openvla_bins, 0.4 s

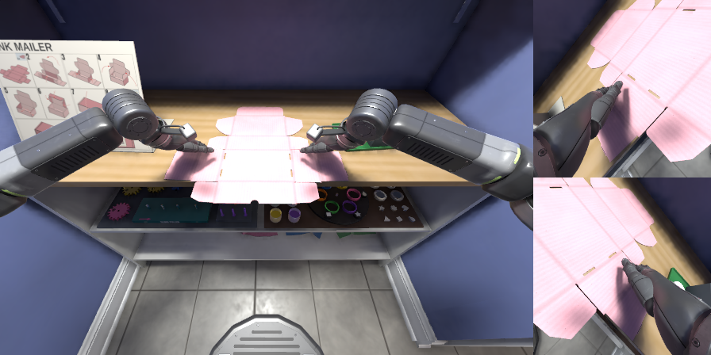R 162 -19 554, 5 79 61, -25 -58 77, 28, tips 56 104 74, 26 141 101, 4 153 102, -18 145 98, -40 121 88. L -219 -20 555, -5 79 61, -26 58 -77, 29, tips 56 -104 74, 26 -141 100, 4 -154 101, -18 -145 97, -39 -121 88. Base. Head 0 40. Camera 1267, 0 -66 -76

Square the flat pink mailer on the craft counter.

143 145 113 128 128 128 73 128 128 128 128 128 128 128 128 128 128 128 128 128 128 128 144 145 112 128 128 128 74 128 128 128 128 128 128 128 128 128 128 128 128 128 128 128 128 128 128 128 128
